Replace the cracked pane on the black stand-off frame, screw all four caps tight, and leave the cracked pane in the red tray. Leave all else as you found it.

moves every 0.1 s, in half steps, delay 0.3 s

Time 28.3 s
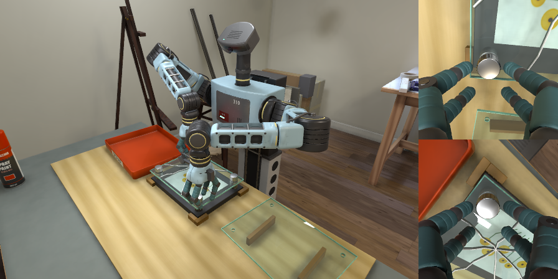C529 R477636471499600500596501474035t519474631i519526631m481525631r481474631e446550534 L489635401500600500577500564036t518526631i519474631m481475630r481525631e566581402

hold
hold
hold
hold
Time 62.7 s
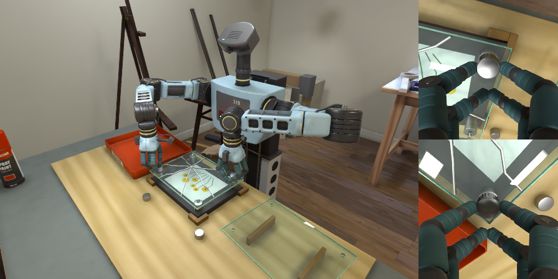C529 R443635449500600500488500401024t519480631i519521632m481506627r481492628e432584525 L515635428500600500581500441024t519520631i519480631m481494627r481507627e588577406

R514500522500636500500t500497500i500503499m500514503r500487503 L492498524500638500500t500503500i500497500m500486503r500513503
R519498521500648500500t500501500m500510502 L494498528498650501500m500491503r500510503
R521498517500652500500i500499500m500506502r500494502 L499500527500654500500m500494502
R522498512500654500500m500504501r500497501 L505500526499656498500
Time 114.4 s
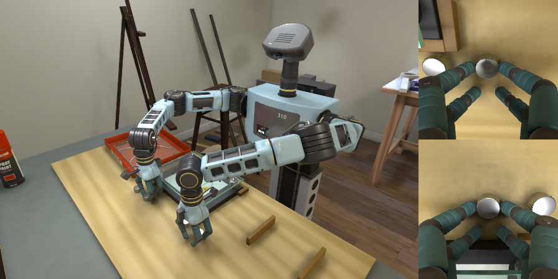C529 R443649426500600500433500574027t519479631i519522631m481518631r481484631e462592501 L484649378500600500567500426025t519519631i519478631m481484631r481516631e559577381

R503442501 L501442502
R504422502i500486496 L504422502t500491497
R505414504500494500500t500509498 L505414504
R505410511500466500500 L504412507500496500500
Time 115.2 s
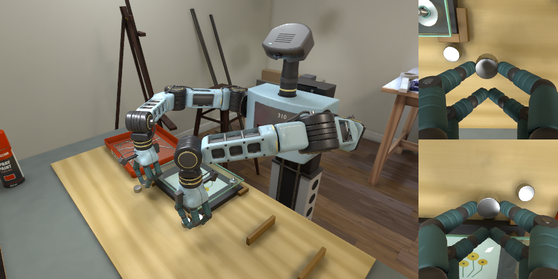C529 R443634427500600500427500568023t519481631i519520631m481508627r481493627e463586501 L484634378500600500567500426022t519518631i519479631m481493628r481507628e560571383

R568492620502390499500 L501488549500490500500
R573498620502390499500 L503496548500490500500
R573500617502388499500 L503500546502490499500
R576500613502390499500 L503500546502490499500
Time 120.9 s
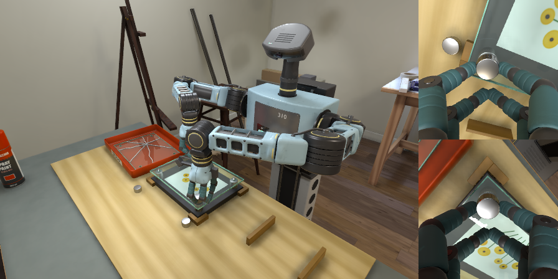C529 R477636471500600500598500481021t519481631i519519631m481507627r481495627e466588546 L490636402500600501555500583021t519518631i519480631m481495627r481506627e563580376

R493500514501606502500 L487502494498608501500
R498500508500560500500 L493502497
R500500504500526500500
hold
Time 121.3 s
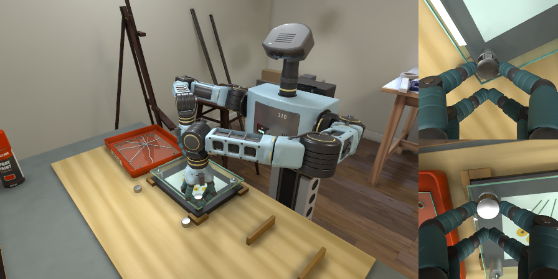C529 R474636473500600500552500414021t518481631i519519631m481507627r481495627e468588549 L487636400500600501599500515021t519518631i519480631m481495627r481506627e561583377

hold
hold
hold
R502500499501498502500t500509497i500486495m500494497r500506497 L502500499t500491497i500514496m500507497r500493497
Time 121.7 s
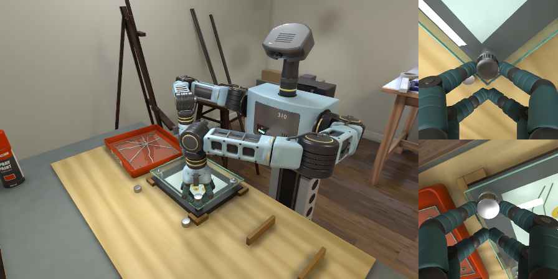C529 R474636474500600500535500406021t519481631i519519631m481507627r481495627e468588550 L486636400500600501600500498021t519518631i519480631m481495627r481506627e560584378

R503498498501492502500t500499500i500499500m500501500r500501500 L503498498497494499500t499500500i500500499m500499500r500499500
R504498495500478500500t500498500i500502500m500502500r500498500 L506498498497480499500t500502500i500498500m500498500r500502500
R506498494500458500500t500496500i500504500m500504500r500496500 L509498499499458498500t500504500i500496500m500496500r500504500
R510500489500422500500t500493500i500507500m500511502r500487502 L514498503500422500500t500508500i500493500m500488501r500513501
R515498486500386500500t500493500i500507500m500513503r500485503 L520498506500388500500t500508500i500493500m500486503r500515503
R521498484500360500500t500497500i500503500m500512503r500486503 L523498509501364502500t500504500i500498500m500486503r500514503
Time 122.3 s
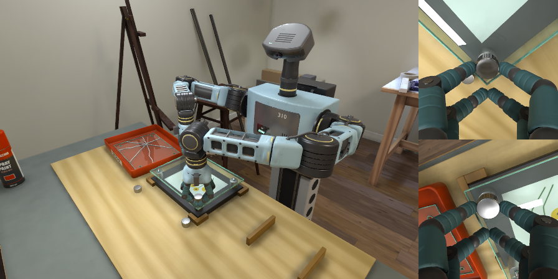C529 R474636474500600500539501408025t519479631i519520631m481508627r481494627e468588549 L487636400500600500600500501025t518519631i519478631m481493628r481507628e560583378

R526498488500348500500m500509502r500490502e492494484 L523500514501354502500i500501500m500491502r500509502e511484495
R526500493500344500500t500502500r500494501e495494489 L519500519501350502500t500499500m500494501r500505501
R527500497500344500500t500501500r500496501 L516498521500348500500r500503501
R527500504500342500500m500502501 L511498524500346500500
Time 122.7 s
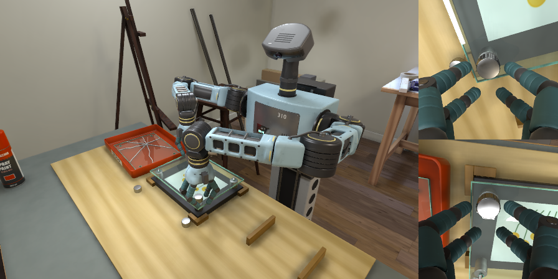C529 R475636472500600501581500441038t519473631i519527631m481520630r481481630e467588547 L489636400500600500586500551039t518527631i519472631m481480630r481520630e562582377

R526498507500342500500 L505498523500346500500
R523498514500342500500 L501500523500346500500
R521498517500342500500 L496500524500348500500
R516500521502344499500e508500516 L490500521498348501500
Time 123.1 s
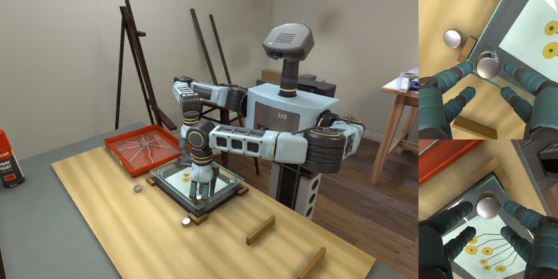C529 R479636471499600500597500524036t519474631i519527631m481525631r481475631e466588546 L491635403500600500519500598036t518526631i519474631m481475631r481525631e563579377

R512500523502344499500 L488498518499348503500
R506498524502342499500 L483498514499346503500e482484524
R502498525500342500500 L481498508501346502500e483482525
R495498522500342500500 L479498504501348502500
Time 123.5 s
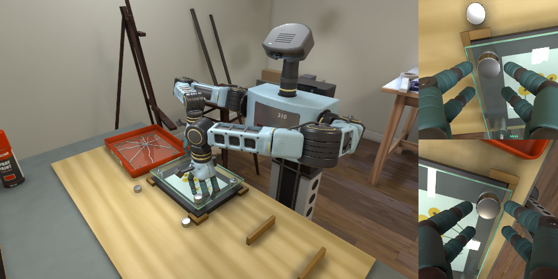C529 R482636474499600500543500590036t519474631i519526631m481526631r481475631e467589548 L490636407500600500438501579036t518526631i519474631m481475631r481525631e561577379

R490500521500342500500 L480500499500348500500
R486500519502342499500 L480498494500348500500
R483498514502342499500 L481500489500346500500
R482498509502342499500 L485498484498348501500
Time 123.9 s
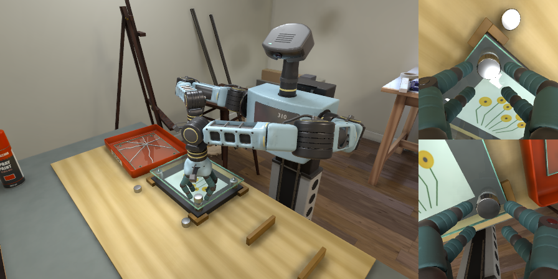C529 R482636477499600500458500591036t519474631i519526631m481526631r481475631e469590552 L487636409500600500400500505036t518526631i519474631m481475631r481525631e559574383

R479498504500342500500 L490498480499348503500
R479500497500342500500e501496502 L493498478499348503500
R478498493500342500500 L498498478499346503500
R481498489500342500500 L503498475500346500500
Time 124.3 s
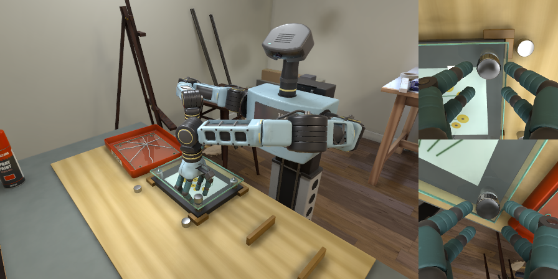C529 R479636480500600500403500526036t519474631i519526631m481526631r481475631e471592555 L483636407501600500430500428036t518526631i519474631m481475631r481525631e556573386

R485498484500344500500 L508498476500348500500e505478508
R490500480500342500500 L512500478501348502500
R493500478500350500500 L516498480501356502500
R496498483500390500500 L513498487500394500500
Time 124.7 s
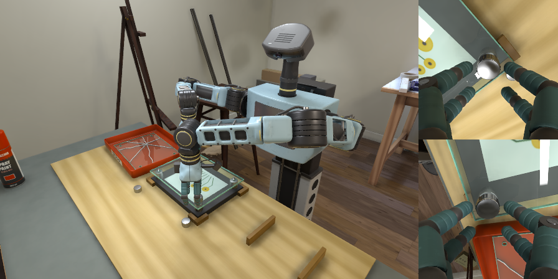C529 R475636479500600500419500442036t519474631i519526631m481526631r481475631e471591554 L482635404500600499508499400036t518526631i519474631m481475631r481525631e556570387

R501498490 L509498492500440500500
hold
hold
hold
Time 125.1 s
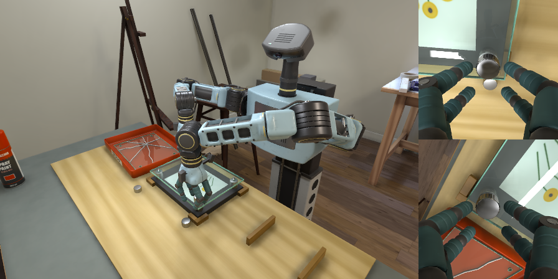C529 R474636476500600500486500401036t519474631i519526631m481526631r481475631e469591551 L483636401500600500576500435036t518526631i519474631m481475631r481525631e558566388

hold
hold
hold
R503498501t500506500i500493500m500494500r500505500 L506500501t500494500i500506500m500505500r500495500
Rt500511500i500489500 Lt500489500i500511500m500510501
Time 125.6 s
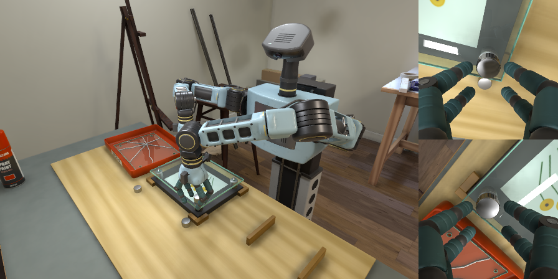C529 R474636476500600500497500400036t519474631i519526631m481526631r481475631e469591551 L484636400500600500583500444036t518526631i519474631m481475631r481525631e558566388

R501498502498502501500t500507500i500494500m500494500r500505500 L506498501501502502500t500495500r500495500
Rt500500499i500494500m500494500r500505500 Lt500495500i500502500m500505500r500495500
Rt500499499i500499499r500505500 Lt500500499i500499500m500503500r500495500
R502498499500502500500t500502500i500497499m500499500r500501500 L504500502500504500500t500496499i500507498m500505499r500496499
R503498501500504500500t500509498i500488496m500491496r500509497 Lt500490496i500519493m500515494r500487495
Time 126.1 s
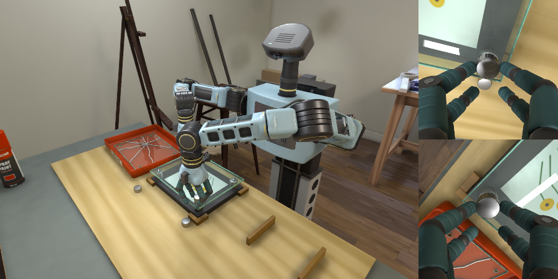C529 R473636476500600500496500400024t519480632i519521632m481521631r481479631e469591551 L484636400500600500583500444024t518520632i519479632m481482631r481521631e559566388

R504498502500510500500t500516495i500479492m500482492r500517493 L502500503500508500500t500484494i500528488m500522489r500479490
R503498505500528500500t500519492i500473488m500476488r500523489 L500498504500526500500t500482493i500529487m500522489r500479490
R505498508500552500500m500483491r500517491 L499498506500552500500t500482493m500514492
R509498513500588500500t500519493i500472487m500488494 L496498512500588500500m500513493
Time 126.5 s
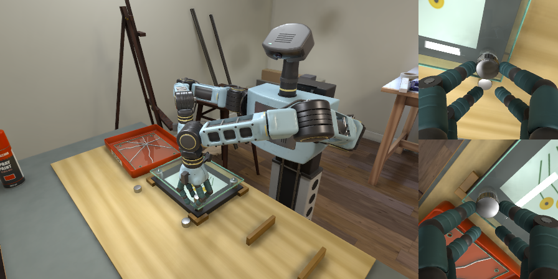C529 R473635476500600500495500400024t519480631i519520631m481516631r481483631e469592552 L484636400500600500582500442023t518519631i519479632m481488630r481515630e559566388

R511498517500620500500r500512494 L494498516500618500500
R516498518500640500500 L497498521500638500500
R520498516500650500500e509496511 L499498524500646500500
R525498513500654500500e507492507 L505498526500650500500
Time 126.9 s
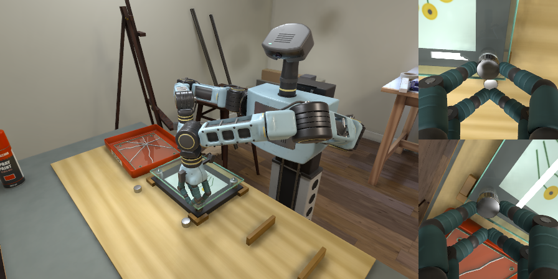C529 R474636477500600500470500404021t518481631i519519631m481505626r481494627e470592553 L483636401500600500565500424022t518519631i519481631m481497626r481508627e558567388

R526498507500656500500 L509498525500652500500
R527498501500656500500 L512498523500652500500
R527498497500656500500 L519498521500652500500
R526498493500654500500 L521498517500652500500
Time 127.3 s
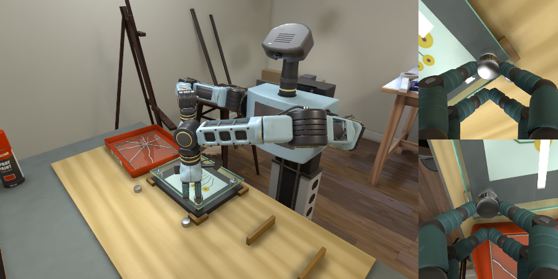C529 R476636480499600500411499455021t518481631i519518631m481505626r481494627e471592555 L482636405500600500493500400021t518519631i519481631m481497626r481508627e557571387

R525498486498654501500 L525498513500652500500e509510485
R521498481498656501500 L527498509500652500500e512508482
R517498479498656501500 L529498505500654500500
R511498476500656500500 L528498499500652500500
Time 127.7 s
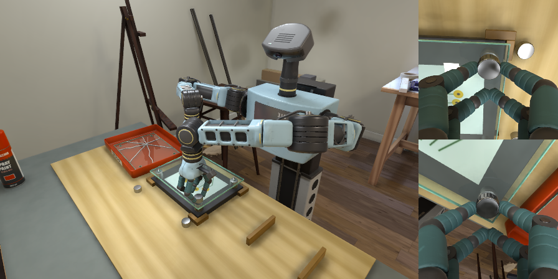C529 R480636480500600500408500538021t518481631i519518631m481505626r481494627e471591555 L484636408500600500421500439021t518519631i519482631m481497626r481508627e557573385

R507498474500656500500e485486469 L527498494500652500500
R503498475500656500500 L524498489500652500500
R496498476498656501500 L522500486500652500500
R490498478498654501500 L519498481500652500500
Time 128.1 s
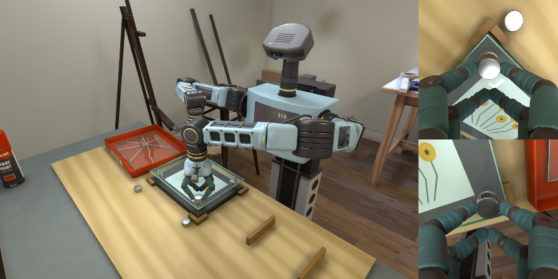C529 R483636477500600500469500595021t518481631i519519631m481505626r481494627e469590552 L487636409500600500402500519021t518519631i519482631m481497626r481508627e559575382

R487500480498654501500 L515498479498652501500
R483500485500654500500e495490484 L509498477498652501500
R481498489500656500500 L505498478498652501500
R480498494500656500500 L500498478500652500500e498514497
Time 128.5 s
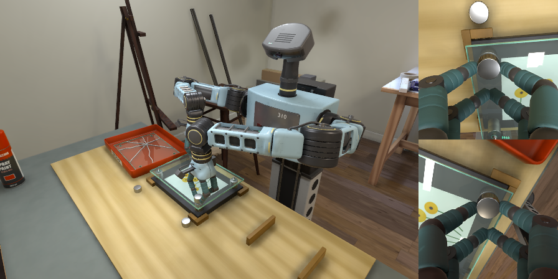C529 R482636473500600500553500585021t518481631i519519631m481505626r481494627e467589548 L490636407500600500449500586021t518519631i519481631m481497626r481508627e562578378

R478498500499656503500 L496498479499652498500e496512500
R480498506501654502500 L491498482499652498500e489514505
R480498510501654502500 L487498484500652500500e490510507
R484498515498654501500 L484500489500652500500e483514511
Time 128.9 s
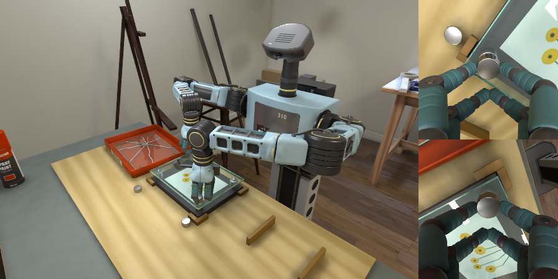C529 R479636471500600500599500515021t518482631i519519631m481505626r481494627e466588546 L491636403499600500531500595021t518519631i519481631m481497626r481508627e563581376

R488498518498648501500 L483498492498644501500e482514512
R493498514500608500500 L488498496498606501500e488508510
Le490508507
hold
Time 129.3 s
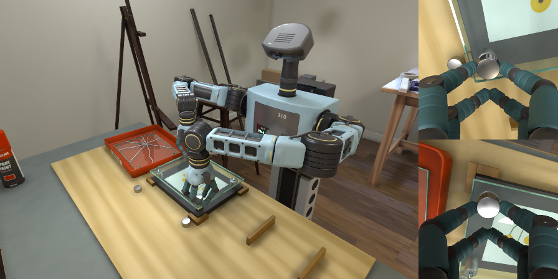C529 R475636472500600500576500435021t518482631i519519631m481505626r481494627e467588548 L488636400500600500592500540021t518519631i519481631m481497626r481508627e562582377

R503498501501508502500
hold
hold
R503498498500500500500
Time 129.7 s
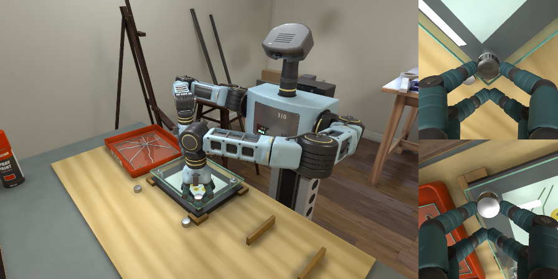C529 R474636474500600500539500408021t518482631i519519631m481505626r481494627e468588550 L486636400500600500600500496021t518519631i519481631m481497626r481508627e560584378

Rt500509497i500485495m500494497r500506497 Lt500491497i500515495m500506497r500493497
R503498498500498500500t500501500i500501500m500499500r500499500 L504498500502498499500t500499500i500499500m500499500r500499500
R505498497500486500500t500498500i500502500m500502500r500498500 L504498500502488499500t500502500i500498500m500498500r500502500
R506498494500470500500t500496500i500504500m500504500r500496500 L507498500503472501500t500504500i500496500m500496500r500504500
R509498492500440500500t500493500i500507500m500513502r500489502 L513498501501442502500t500508500i500494500m500487502r500511502
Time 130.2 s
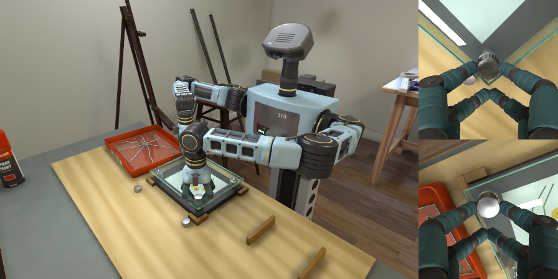C529 R474636474500600500538500407022t518481631i519519632m481505627r481493627e468588550 L486636400500600500600500495022t518519631i519480632m481496627r481508627e560584378

R513498487500402500500t500493500m500515503r500487503 L519498504500404500500t500508500i500494499m500484503r500513502
R519498485500372500500t500497500i500503499m500514503r500487503 L522498507500374500500t500503500i500498499m500485503r500512503e510488493
R523498488500354500500m500510502r500491502 L522498512500356500500m500490502r500508502e511484495
R525500491500348500500t500502500m500506502 L520500516500350500500i500501500m500494501r500505501e511480498
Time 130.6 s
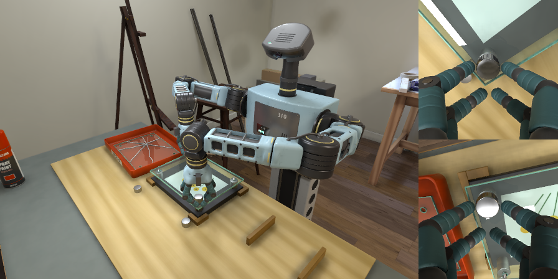C529 R474636473500600500556500417033t518475631i519524632m481512628r481486628e468588549 L487636400500600501599500515033t518525631i519475632m481489628r481514628e561584378

R527500497500344500500m500504501r500497501 L519500519500348500500m500496501r500503501
R527498501500344500500 L514500522502346499500
R528498506500342500500e500498500 L508498523502346499500
R526498511500344500500r500499500 L504498524500346500500r500501500
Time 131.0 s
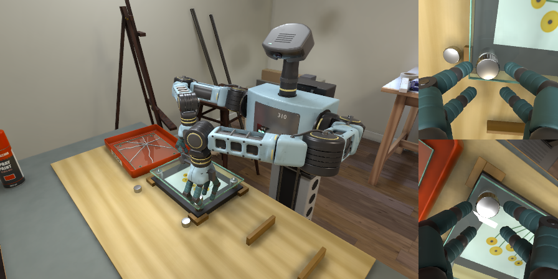C529 R477636471500600500598500482036t518474631i519526631m481524631r481476631e467588546 L490636402500600500559500581036t518526631i519474631m481476630r481524631e563581377

R523500516500342500500 L499498524500346500500
R517498520500344500500 L494498523500346500500
R512500523500344500500 L489498519500348500500
R508498523500344500500 L485500514500348500500
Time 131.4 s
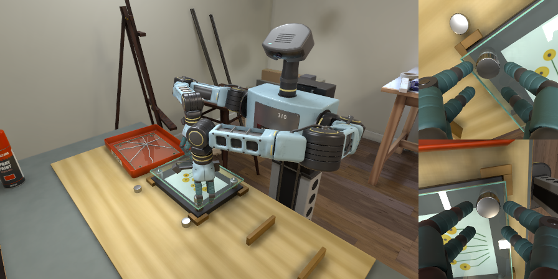C529 R481636472500600500577500564035t518474631i519526631m481525631r481475631e466588546 L491636405500600500478500598036t518526631i519474631m481475631r481525631e563579377

R504500524500342500500e514504525 L482500512500348500500e480484525
R498498523500342500500 L480498506500346500500e483482525
R494498523500342500500 L479498501500346500500e483482525
R489498519500342500500 L481498496500346500500
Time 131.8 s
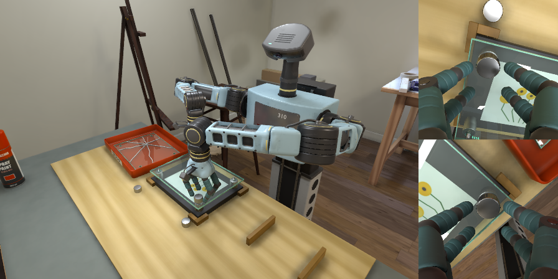C529 R483636476500600500500500600035t518474631i519526631m481525631r481474631e468590549 L489636409500600500412500548036t518526631i519474631m481475631r481526631e560577380

R484498515500344500500 L480498491500346500500
R480500510500344500500 L482498488500346500500
R480500506500344500500 L486500483500348500500
R479500501500342500500 L490498480498348501500
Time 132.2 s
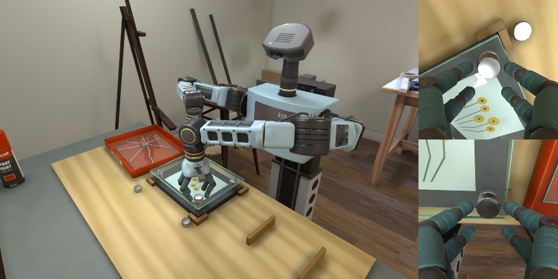C529 R481636479500600500423500564035t518474631i519526631m481525631r481474631e470590554 L485636409500600500407500464036t518526631i519474631m481475631r481526631e558574384

R479498497500342500500 L495498477498348501500
R480498491498342501500 L499498477500346500500
R483498485498342501500e492498488 L505498475500346500500
R487498480498342501500e488494482 L511500476500346500500e509476506
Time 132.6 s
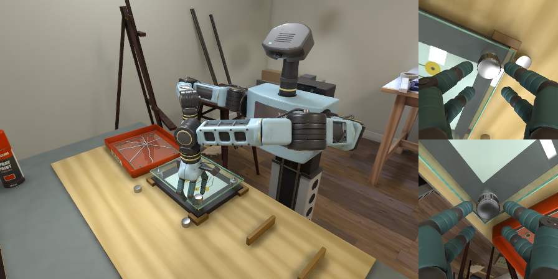C529 R477636480500600500402500482035t518474631i519526631m481525631r481474631e471592555 L482636406500600500465500406036t518526631i519474631m481475631r481526631e556572387

R490498478501344502500e485492474 L515500479500348500500
R495498482501370502500 L515498483500372500500
R500498488501416502500 L512498490500418500500
R501498494
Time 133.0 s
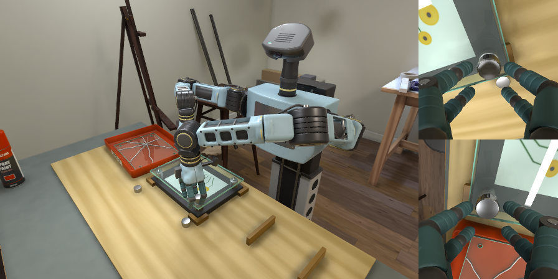C529 R474636478500600499451500413035t518474631i519526631m481525631r481474631e470592554 L482636402500600500548500412036t518526631i519474631m481475631r481526631e557569387

R503500498500484500500
hold
hold
hold
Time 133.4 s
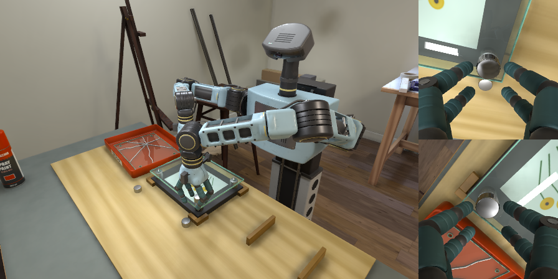C529 R473636476500600500496500400035t518474631i519526631m481525631r481474631e469591551 L484636401500600500582500443036t518526631i519474631m481475631r481526631e558566388

hold
R503498501
Rt500506500i500489500m500490500r500510500 Lt500489500i500511500m500510500r500490500
R501498502498502501500 L502498499t500496499i500507499m500506499r500494499
Rt500506500i500494500m500495500r500505500 Lt500496500i500504500m500504500r500496500
Rt500501500i500501500m500496500r500504500 L502498499499502503500m500505500r500495500
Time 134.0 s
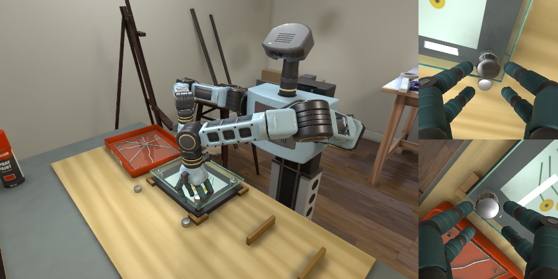C529 R474636476500600500497500400035t518475631i519526631m481525631r481474631e469591551 L484636401500600500582500443035t518526631i519474631m481475631r481526631e558566388

R503498501500502500500t500507497i500490496m500492497r500508497 Lt501500500
Rt500513495i500479492m500483493r500518493 Lt500499500i500502500m500502500r500498500
R502498499500504500500t500517493i500472488m500477489r500523489 L503500501500504500500t500492498i500512497m500508497r500492497
R503498501500506500500m500483491r500517491 L503500501500506500500t500486495i500521492m500517492r500483492
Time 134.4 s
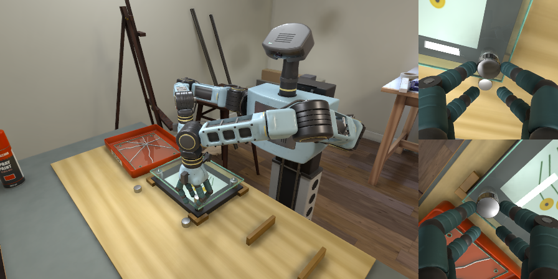C529 R473636476500600499496499400026t518479632i519521631m481517631r481483631e469591552 L484636401500600500582500443026t518522631i519479631m481482631r481518631e558566388

R504498502500518500500t500518494i500473488m500487494r500513494 L501500502500518500500t500482493i500526488m500522489r500478489
R504498507500538500500 L498498504500538500500m500516491
R507498510500568500500 L495498508500570500500t500482493i500527488m500512494r500487494
R510498515500602500500 L493498514500602500500r500488494
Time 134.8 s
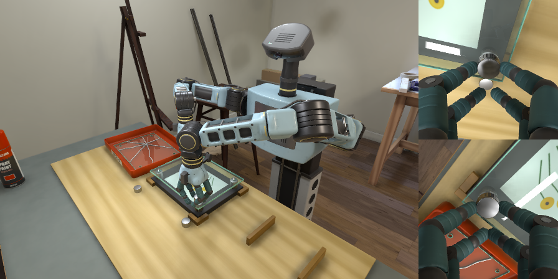C529 R473636476500600499494499400022t518481631i519519631m481506626r481494627e469591552 L484636401499600500581501441022t519520631i519481631m481493627r481507627e559566388

R514498517500628500500 L493498519500628500500
R518498517500642500500 L497498521498642501500
R521498515500648500500 L501498523498648501500
R524498511500650500500 L506498524498650501500
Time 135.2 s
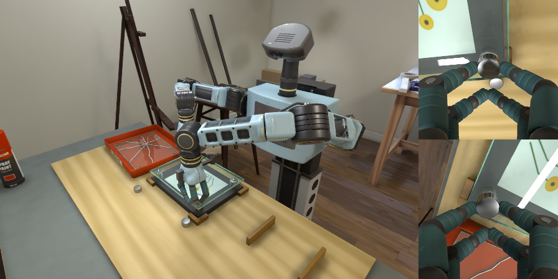C529 R474636478500600499455499411022t518481631i519519631m481506627r481495627e470592553 L482636402500600500551500414021t519519630i519482631m481494626r481505626e558568388

R527498504500652500500e502494503 L511498524500650500500
R527498501500652500500 L516498521500650500500
R526498495500652500500 L519500519500650500500
R525498491500652500500 L521498515500650500500
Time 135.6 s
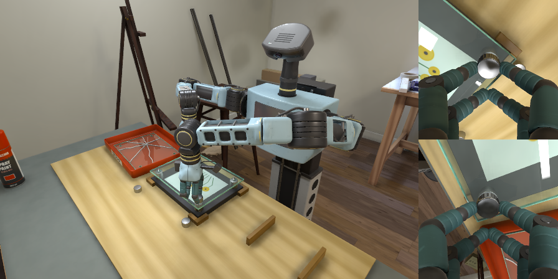C529 R477636480499600500404499472022t518481631i519519631m481506627r481495627e471592555 L482636406499600500471500404021t519519630i519482631m481494626r481506626e556571387

R522498486500650500500 L525498510498650501500
R520498483498650501500 L527500504498650501500e512508482
R515498479498650501500e488488477 L526500500498652501500
R511498476498652501500 L526498495500652500500
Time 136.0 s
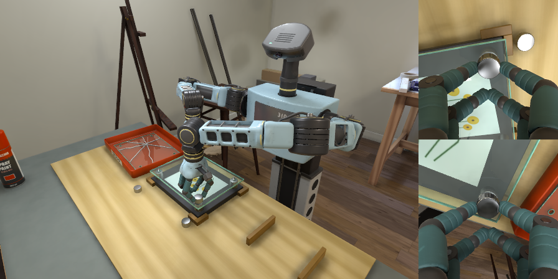C529 R481636480500600500415499553022t518481631i519519631m481506627r481495627e471591555 L484636409500600500410500457021t519519630i519482631m481494626r481506626e557574385

R505498475500652500500 L525498491500652500500
R501498476500652500500 L522500486500650500500
R496498476498652501500 L518498484498650501500
R491498479498650501500 L514500481498650501500
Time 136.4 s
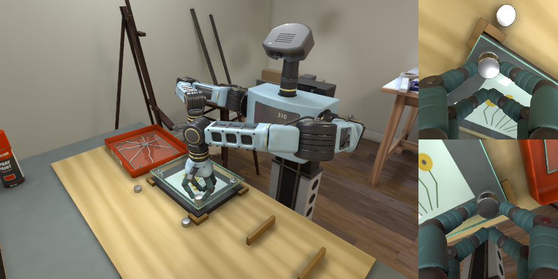C529 R483636476499600500483500598022t518481631i519519631m481506627r481495627e469590551 L488636409499600500408499539021t519519630i519481631m481494626r481506626e560575381

R488498482498650501500e494490483 L510498479498650501500
R483498485500650500500e494490487 L506498477500652500500
R481498489500652500500e496494493 L499498477500652500500
R480500494500652500500e498496494 L495500477500652500500
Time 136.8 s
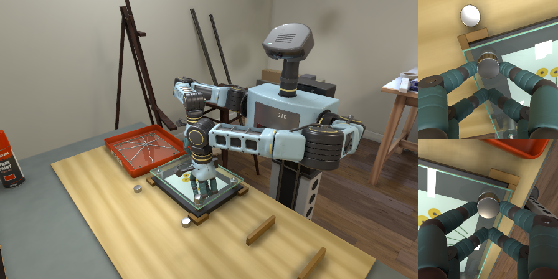C529 R482636473500600500562500579022t518481631i519519631m481506627r481495627e467589547 L491636406499600500467500595021t519519630i519481631m481494626r481506626e562578378

R478500500498650501500e502498503 L491500479498650501500
R479498504498650501500e504496507 L486500483498650501500
R481498508500650500500 L484498486498650501500
R483498514500652500500 L480498491498652501500
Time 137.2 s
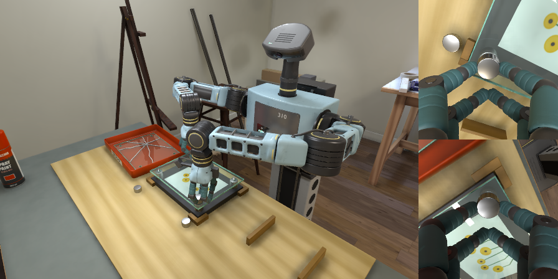C529 R478636471500600500600500506022t518481631i519519631m481506627r481495627e466588546 L490636402500600500549500587021t519519630i519481631m481494626r481506626e563581376

R487498513500626500500 L484500494500626500500
R494498509500582500500 L491498497500582500500
L497498499
hold
